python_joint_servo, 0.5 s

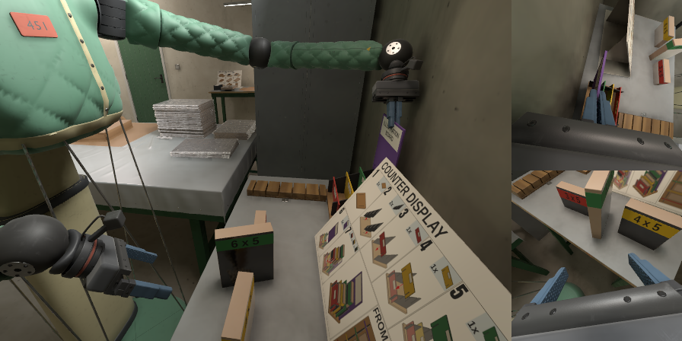R joints -34 26 -5 139 -147 57 -30, 415 -205 107, 54 45 -71, 72 -68 12, 110. L joints 72 41 -75 73 -74 73 -64, 943 242 306, 0 -54 -84, -100 -1 0, 4. Torso joints 928. Base. Camera 696 -494 500, -20 88 -44, 98 20 -4
right.servo_j([-0.587, 0.462, -0.079, 2.421, -2.559, 0.995, -0.515])
right.gripper.move(0.110)
left.servo_j([1.258, 0.717, -1.304, 1.267, -1.300, 1.275, -1.124])
left.gripper.move(0.004)
torso.move(0.928)
base.move(0.000, 0.000, 0.000)

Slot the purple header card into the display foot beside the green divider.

left.servo_j([1.235, 0.709, -1.307, 1.250, -1.307, 1.258, -1.143])
left.gripper.move(0.000)
